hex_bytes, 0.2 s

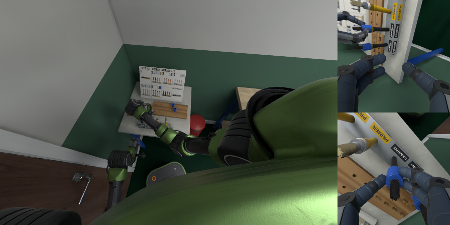R -157 771 404, -1 100 1, -74 0 -67, 19, tips 0 -19 145, 12 16 146, -12 17 147. L -206 731 192, 5 66 75, -4 75 -66, 26, tips 0 22 145, 12 -21 147, -12 -21 147. Base. Head -22 60. Camera 924, 0 86 50, 100 0 0

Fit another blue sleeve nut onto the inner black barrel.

8048017FF800800800F8B800800800800800800800800800800800800800800800CB4800800800800800800800800800800800800800800
